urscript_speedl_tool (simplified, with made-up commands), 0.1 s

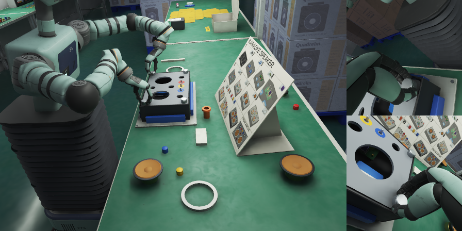R -165 515 922, 0 100 1, 96 0 -29, 17, tips 12 24 104, 18 53 106, 4 55 105. L -149 516 1200, -1 100 -1, 67 1 74, 17, tips 14 -25 104, 18 -54 105, 3 -54 106. Base. Camera 612, -5 54 84, 100 9 0

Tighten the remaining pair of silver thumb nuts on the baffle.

right: speedl(in_tool([-0.002, -0.008, 0.001, -0.11, 0.02, 0.17]), a=5)
right: rq_move(249)
right: set_thumb([0.000, 0.000, 0.000])
right: set_index([0.000, 0.000, 0.000])
right: set_middle([0.000, 0.000, 0.000])
left: speedl(in_tool([-0.006, 0.007, 0.000, -0.03, -0.01, 0.22]), a=5)
left: rq_move(250)
left: set_thumb([0.000, 0.000, 0.000])
left: set_index([0.000, 0.000, 0.000])
left: set_middle([0.000, 0.000, 0.000])
set_base([0.000, 0.000, 0.00])
